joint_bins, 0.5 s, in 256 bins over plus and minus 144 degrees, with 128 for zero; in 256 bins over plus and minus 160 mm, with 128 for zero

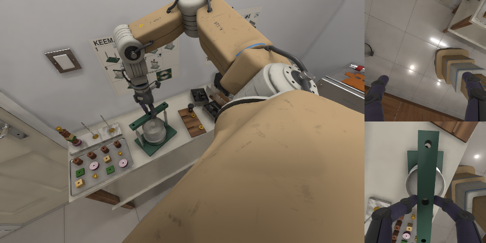R joints 109 37 -122 98 -68 12 -21, 406 -309 207, -1 0 -100, -98 17 1, 21, tips 0 -19 145, 0 19 146. L joints -23 140 16 110 -56 36 -130, 346 419 344, 0 0 -100, 0 -100 0, 126, tips 0 75 146, 0 -74 147. Torso joints 648. Base. Head -56 52. Camera 59 -61 660, 34 -52 -79, -83 -56 0

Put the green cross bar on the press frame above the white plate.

128 128 128 128 128 128 127 13 128 128 128 128 128 128 128 128 128 128 128 128 128 255 128 128 128 128 128 128 128 128 128 128 128 128
